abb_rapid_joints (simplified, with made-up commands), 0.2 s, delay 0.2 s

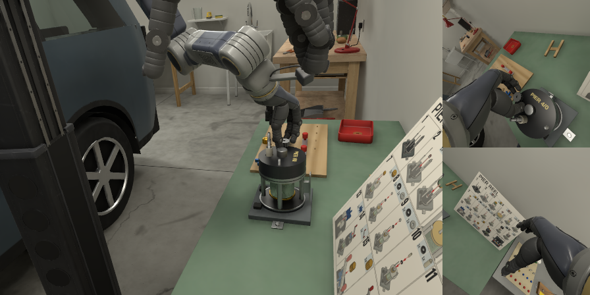R joints 93 49 -53 121 60 -100 1, 370 -394 1247, 0 0 -100, 100 0 0, 96, tips 15 -12 123, 21 106 124, 4 106 125, -13 107 122, -28 104 102. L joints -11 31 -51 72 -11 -106 109, 450 20 993, 0 0 -100, -56 -83 0, 28, tips 15 -25 125, 24 -68 125, 6 -68 125, -10 -41 62, -22 -39 57. Torso joints 818. Base. Camera 387 -644 1288, -11 90 -42, 99 8 -8
T_ROB_R: MoveAbsJ [92.6,48.9,-52.9,120.5,60.4,-99.6,0.6], v10, fine, tool0;
T_ROB_R: g_MoveTo 96.0;
T_ROB_R: Set_thumb [14.9,-12.0,123.1];
T_ROB_R: Set_index [21.1,105.6,124.2];
T_ROB_R: Set_middle [3.9,106.3,125.3];
T_ROB_R: Set_ring [-12.6,106.7,121.6];
T_ROB_R: Set_little [-28.2,104.4,102.2];
T_ROB_L: MoveAbsJ [-11.1,30.5,-51.2,71.8,-11.4,-105.8,109.3], v10, fine, tool0;
T_ROB_L: g_MoveTo 28.2;
T_ROB_L: Set_thumb [15.3,-25.0,124.5];
T_ROB_L: Set_index [23.9,-68.1,125.0];
T_ROB_L: Set_middle [6.4,-68.3,125.3];
T_ROB_L: Set_ring [-9.8,-40.6,62.2];
T_ROB_L: Set_little [-21.6,-39.3,57.0];
Set_torso [817.6];
Set_base [0.0,0.0,0.0];

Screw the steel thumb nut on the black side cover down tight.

T_ROB_L: MoveAbsJ [-11.8,31.2,-50.6,70.9,-10.8,-106.5,109.9], v20, fine, tool0;
T_ROB_L: g_MoveTo 27.6;
T_ROB_L: Set_thumb [15.2,-25.2,124.5];
T_ROB_L: Set_index [23.9,-68.2,125.0];
T_ROB_L: Set_middle [6.3,-68.4,125.3];
T_ROB_L: Set_ring [-9.8,-40.6,65.5];
T_ROB_L: Set_little [-21.6,-39.3,59.3];
Set_base [-0.1,-0.1,0.0];
